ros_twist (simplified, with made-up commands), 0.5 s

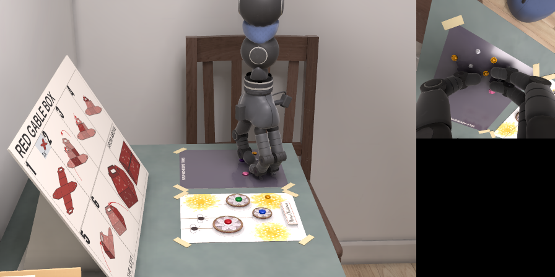R 446 -586 803, 0 0 -100, 27 96 0, 17, tips 0 -20 159, 15 19 160, -15 19 160. Base. Camera 1353 212 1426, -63 -66 -42, -73 69 1

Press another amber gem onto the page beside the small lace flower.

twist: {linear: {x: 0.000, y: 0.001, z: -0.003}, angular: {x: 0.00, y: 0.00, z: 0.00}}
gripper: {position: 0.007}
thumb: {thumb_x: 0.000, thumb_y: 0.010, thumb_z: -0.001}
index: {index_x: 0.000, index_y: -0.008, index_z: 0.000}
middle: {middle_x: 0.000, middle_y: -0.007, middle_z: -0.001}
cmd_vel: {linear: {x: 0.000, y: 0.000}, angular: {z: 0.000}}
